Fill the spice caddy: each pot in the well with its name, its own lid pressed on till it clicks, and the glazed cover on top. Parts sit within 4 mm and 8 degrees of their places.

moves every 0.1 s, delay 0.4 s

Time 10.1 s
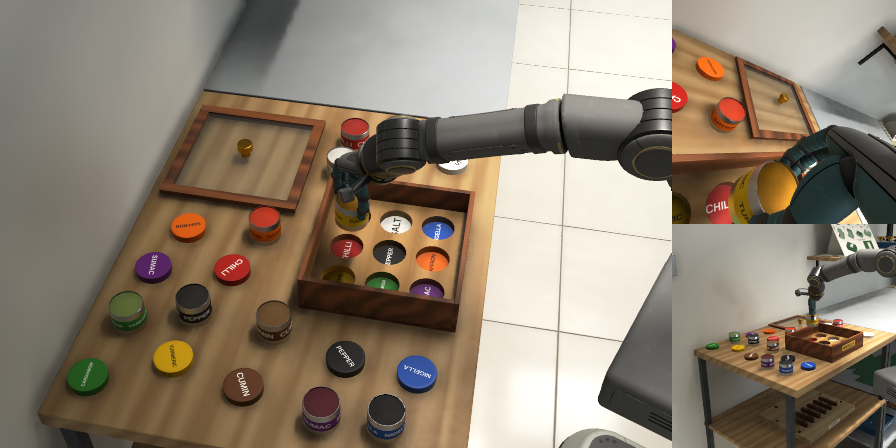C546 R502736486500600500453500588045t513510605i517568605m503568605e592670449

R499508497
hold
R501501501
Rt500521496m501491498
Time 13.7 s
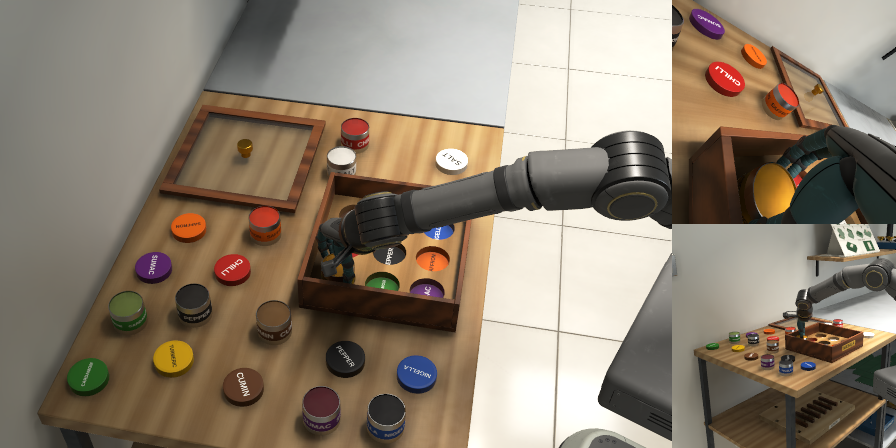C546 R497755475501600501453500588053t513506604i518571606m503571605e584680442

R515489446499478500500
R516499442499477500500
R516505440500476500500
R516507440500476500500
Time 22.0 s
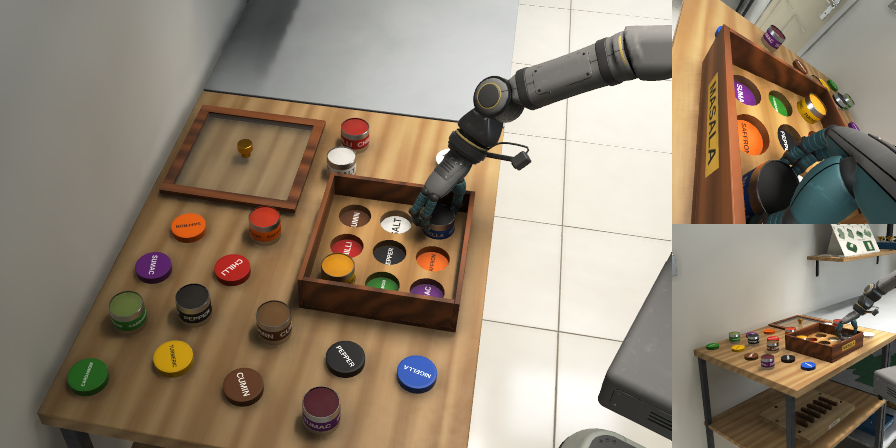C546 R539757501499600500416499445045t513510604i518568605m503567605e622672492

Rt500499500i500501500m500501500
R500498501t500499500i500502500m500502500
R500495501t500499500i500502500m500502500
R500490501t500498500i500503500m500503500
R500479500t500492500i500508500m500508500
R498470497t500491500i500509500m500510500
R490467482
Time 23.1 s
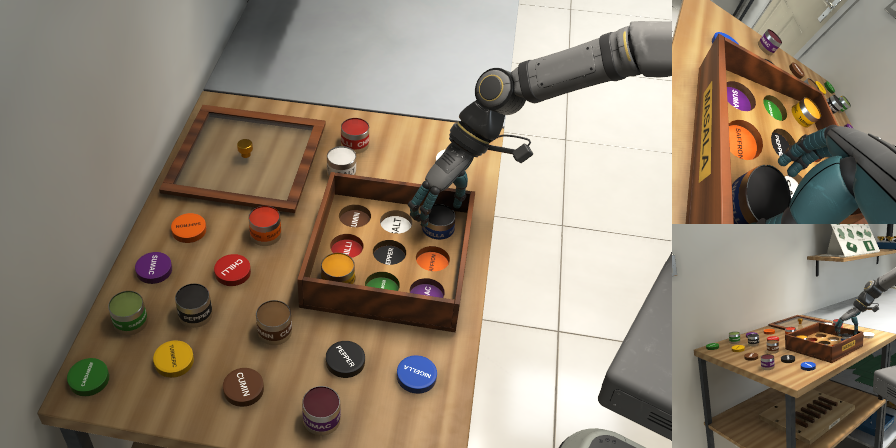C546 R539752501499600500416499446061t513502605i518577606m503576605e623669490

R465500435499502500500
R465501435
R465501435500502500500
R465501435500502500500
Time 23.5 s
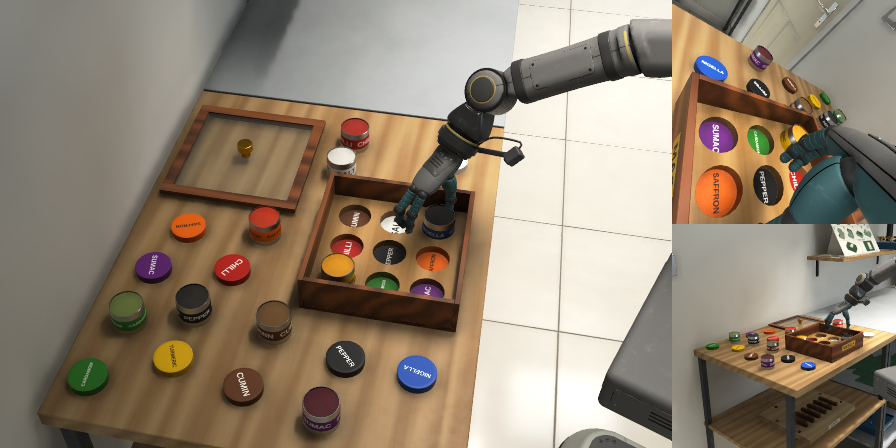C546 R531745488499600500416499446069t513498604i518580605m504580605e620665484

R465500435500502500500
R465500435500502500500
R464500435
R464501435500502501500
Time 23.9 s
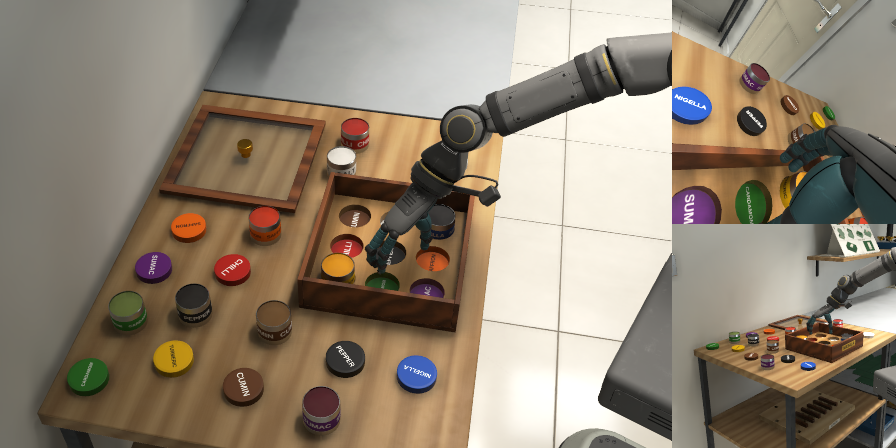C546 R520745467500600500415500448069t513498604i518580605m504580605e611664477

R465501435
R465503435500502500500
R466505437500502500500
R471512446
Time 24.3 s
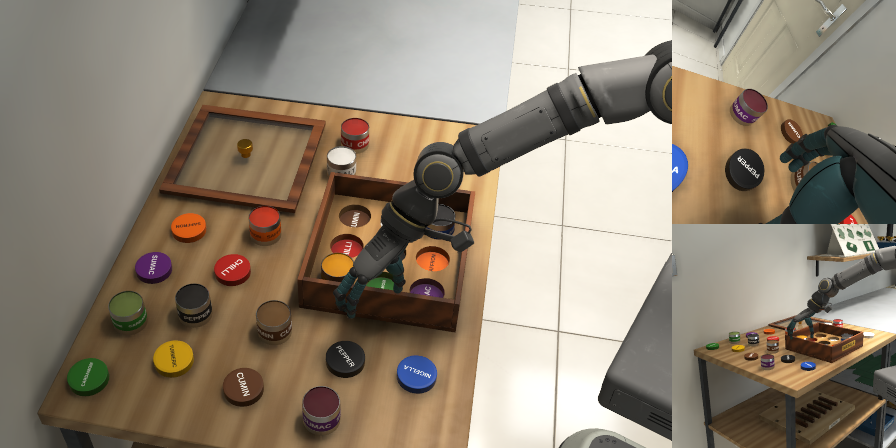C546 R510745449500600500414500450069t513498604i518580605m504580605e601666468

R478518458
R487521473500501501500
R493519486
R497512495
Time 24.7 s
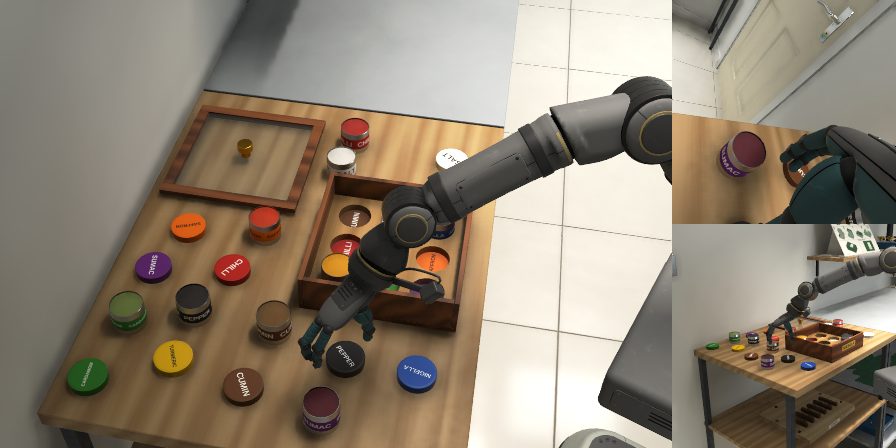C546 R497746426501600500413501452069t513498604i518580605m504580605e590672456

hold
R500502500
hold
R501500501
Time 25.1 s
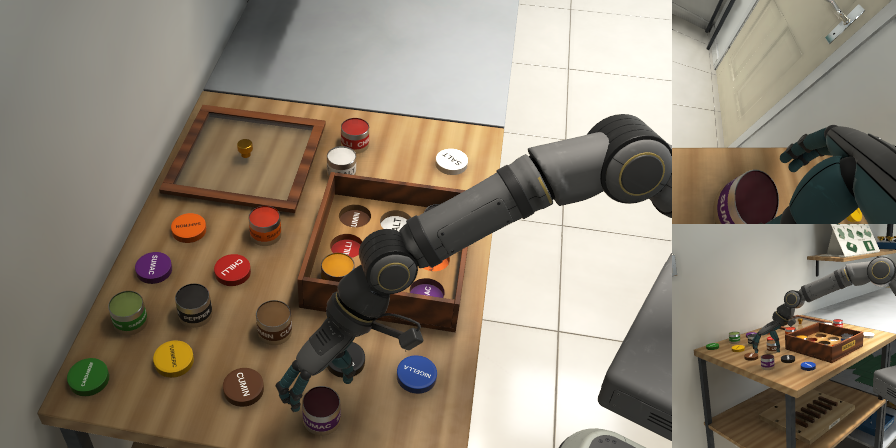C546 R491752414501600500412501453069t513498604i518580605m504580605e584679448

hold
R501504502t500505500i500495500m500495500
R501514502
R501519502t500505500m500495500
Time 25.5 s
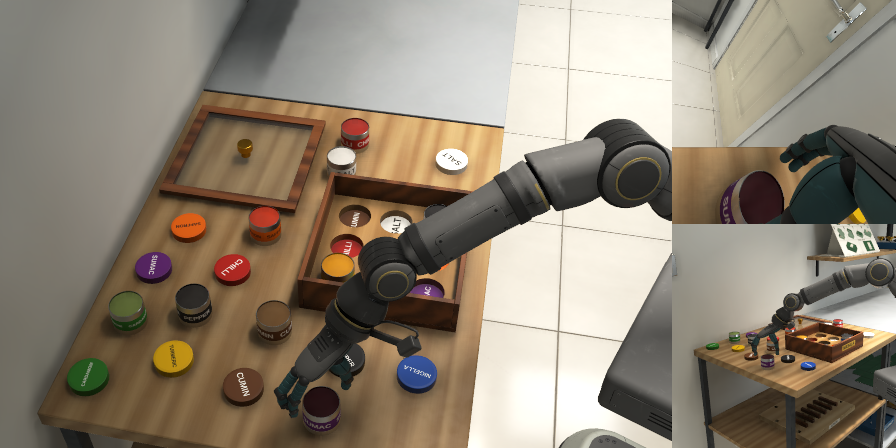C546 R491754414500600500412500453069t513498604i518580605m504580605e584680448

R501516501t500505500i500495500m500495500
R501509501t500505500i500495500m500495500
Rt500505500i500495500m500495500
Rt500505500i500495500m500495500
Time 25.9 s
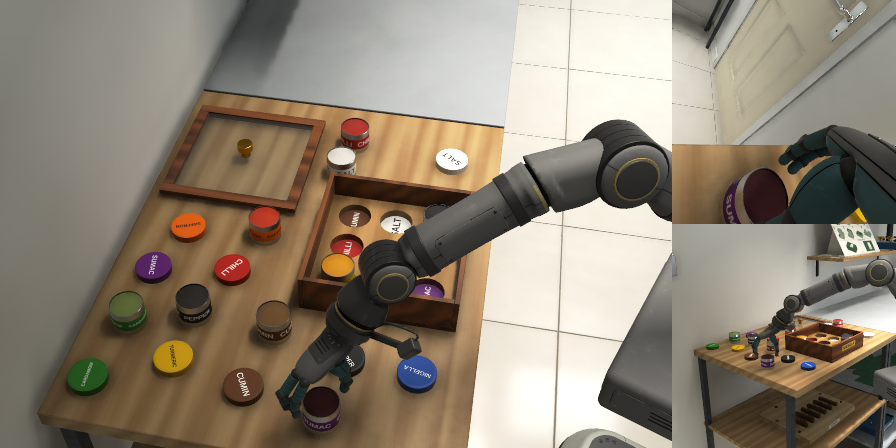C546 R491755414500600500412500453062t513501605i518576605m504576605e583680448

Rt500505500i500495500m500495500
Rt500499500i500495500m500495500
Rt500505500i500498500m500499500
Rt500514499i500494499m500498499
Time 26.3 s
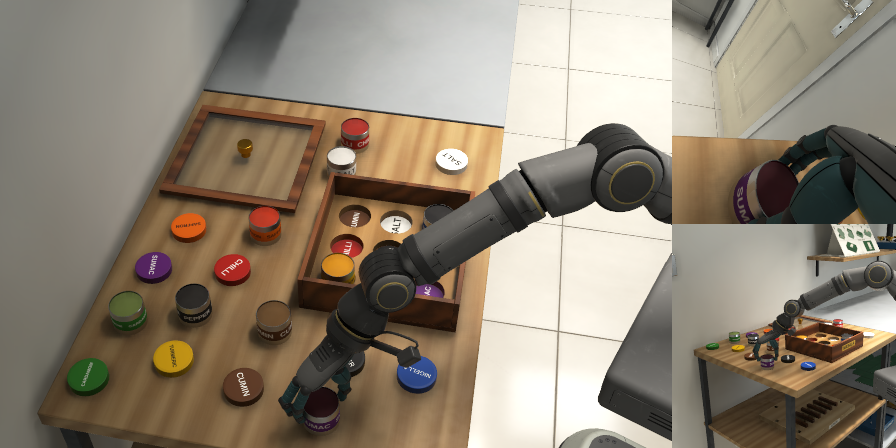C546 R491760414500600500412500453051t513507604i518570605m504570605e582682448

Rt501523497i499490499m500496499
Rt501522497i499488499m500494499
R501499502t502522497i499485498m500491499
Rm500491498
hold
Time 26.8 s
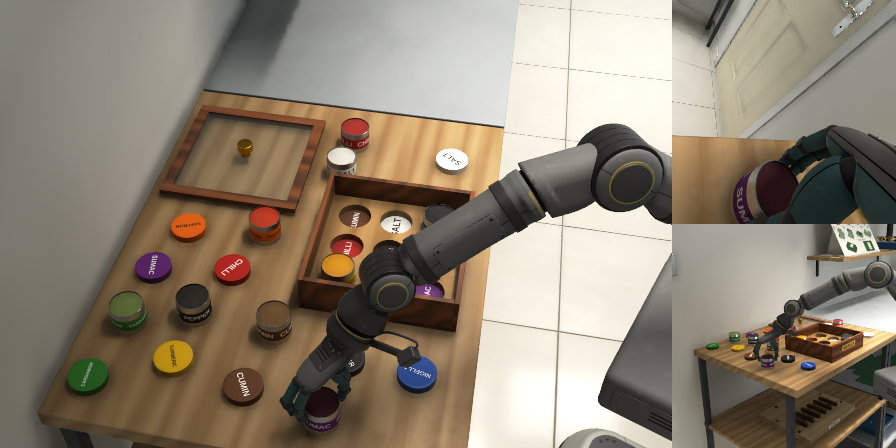C546 R491760414500600500412500453047t513508605i518568605m504568605e582682448

Rt501521496
hold
hold
hold
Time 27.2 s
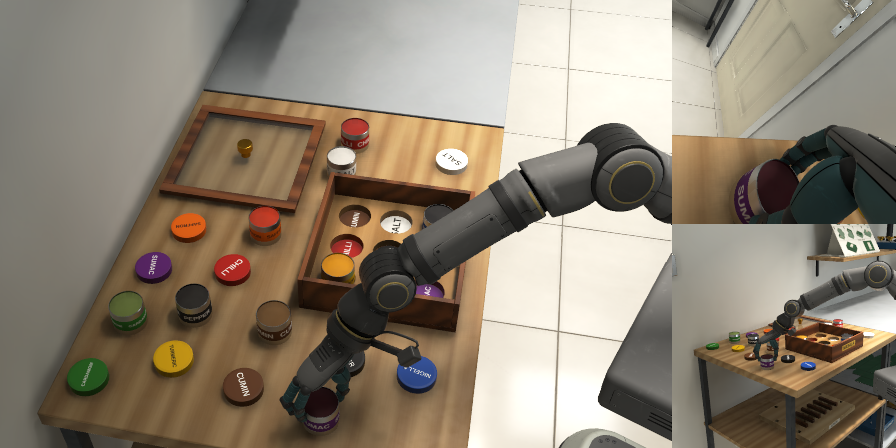C546 R491760414500600500412500453045t513510605i518568606m503568605e582682448

hold
R501496501
R502490502
R506482508
R513475517
R521472529
R530471540
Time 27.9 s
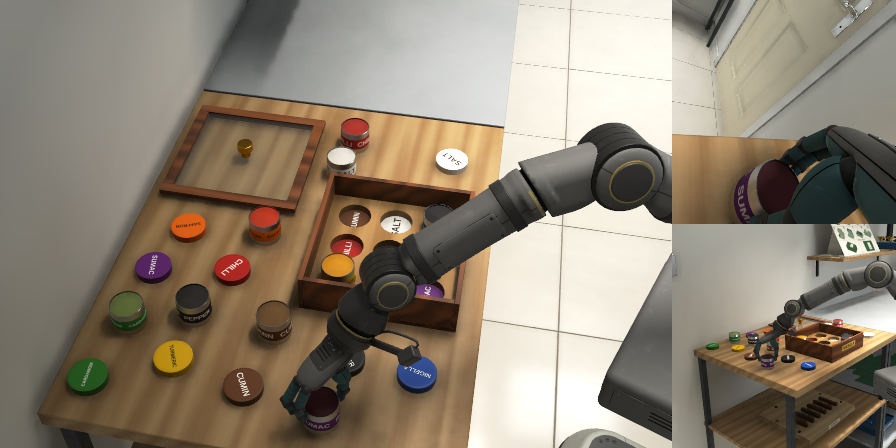C546 R491760415500600500412500453045t513510604i518568605m503567605e582682448

R536472548
R540473553
R541475554
R542476555
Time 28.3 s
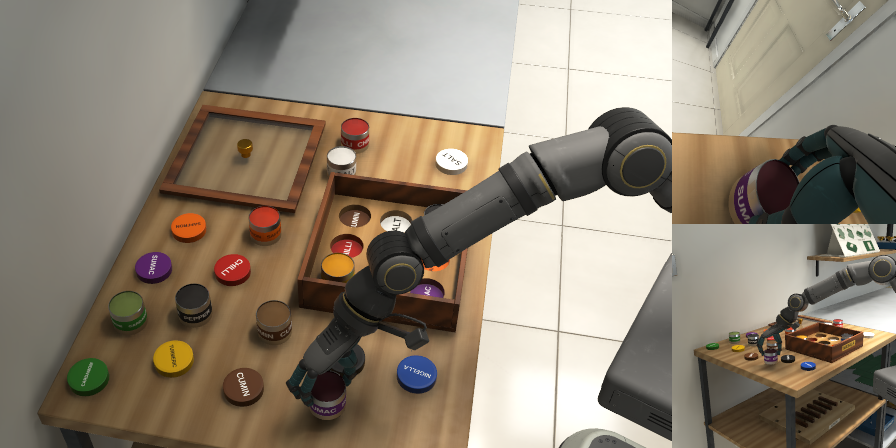C546 R494754419500600500412500453045t513510604i518568605m503567605e586676451

R542476555
R542476555
R542478555
R542481556
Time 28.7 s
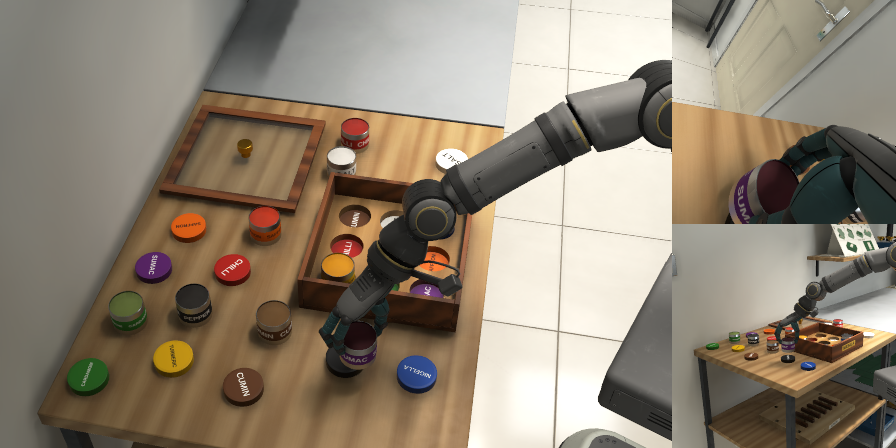C546 R506745434499600500412500453045t513510604i518568605m503567605e598666461

R539490551
R533503543
R523513530
R513518518
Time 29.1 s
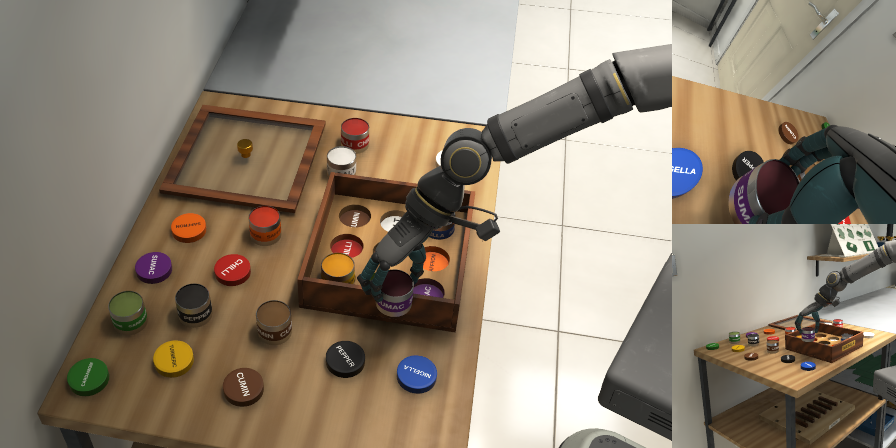C546 R519738451499600500412500453045t513510604i518568605m503567605e612659467

R506515508t500522497
R502510503
hold
hold
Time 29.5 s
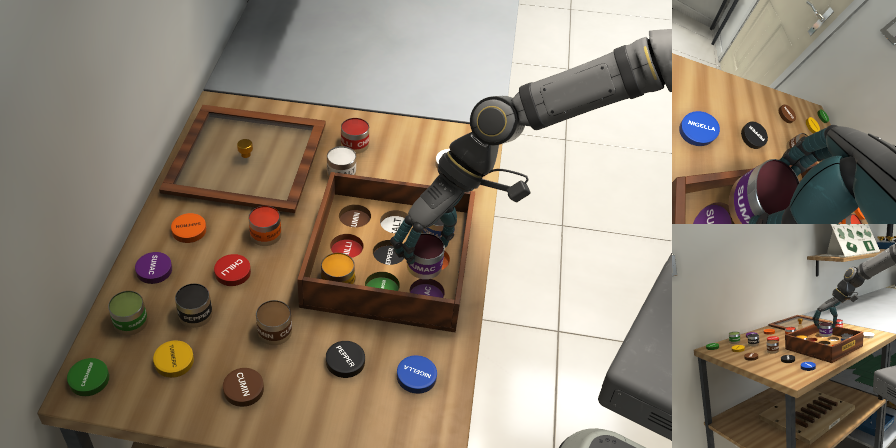C546 R530737465500600500412500453045t513510604i518568606m503567605e621656469

hold
hold
hold
R500513500499500500500
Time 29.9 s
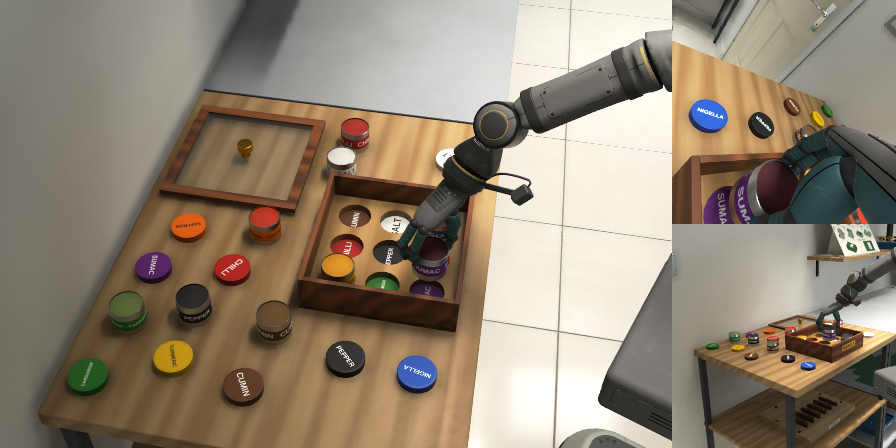C546 R531741467500600500412500453045t512510605i518567606m503567605e621657471

R500526500
R501534500499500499500
R501532500
R501527500
R501522500
R500518501
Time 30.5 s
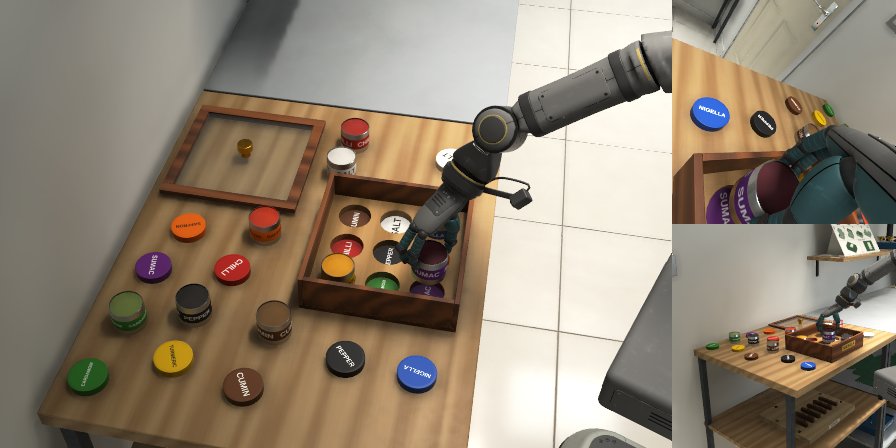C546 R531744467500600500412500453045t512510605i518567606m503567605e620658473

R500514501
R500509500
hold
hold
